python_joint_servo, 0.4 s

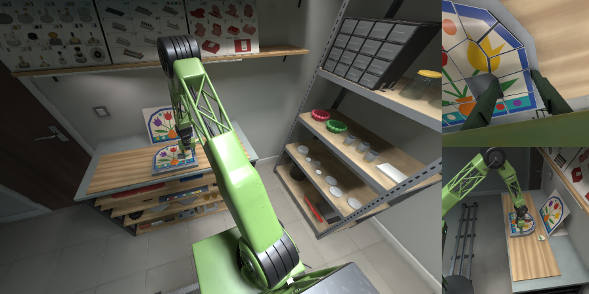R joints -10 50 113 0 17 17, 784 133 932, 0 0 -100, -10 -99 0, 65. Torso joints 816. Base. Camera 17 167 1740, 67 -24 -70, -34 -94 0
arm.servo_j([-0.182, 0.877, 1.974, -0.007, 0.292, 0.289])
arm.gripper.move(0.065)
torso.move(0.816)
base.move(0.000, 0.000, 0.000)

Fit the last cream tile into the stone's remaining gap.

arm.servo_j([-0.157, 0.860, 1.928, -0.006, 0.356, 0.276])
